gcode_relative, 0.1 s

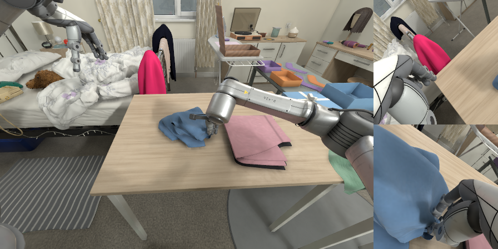R 636 -8 795, 1 0 -100, 100 0 1, 0, tips 19 50 132, 24 67 134, 5 56 137, -11 57 132. L 576 400 1105, 0 0 -100, -100 0 0, 104, tips 9 10 133, 25 -112 135, 6 -113 135, -11 -113 131. Base. Camera 140 16 1256, 75 13 -65, 16 -99 0

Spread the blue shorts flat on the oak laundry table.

T1 G91 G1 X1.0 Y-0.2 Z16.7 A0.2 B-1.3 C1.0 S0.0
